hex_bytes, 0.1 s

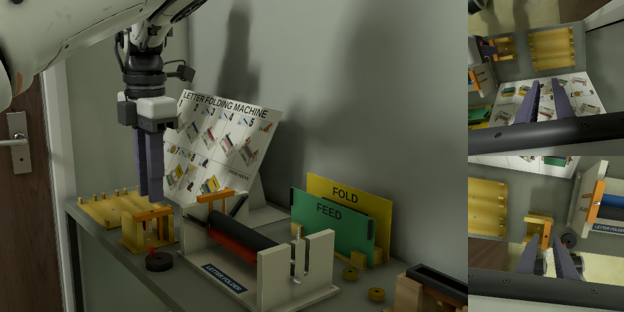R -142 291 828, 0 100 1, 58 0 -82, 28. L -169 157 1010, 0 100 0, -58 0 82, 24. Base. Camera 1140, 0 27 96, 100 0 0

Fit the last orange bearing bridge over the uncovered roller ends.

8007FF873800800800C70800800800800800800CF3800800800
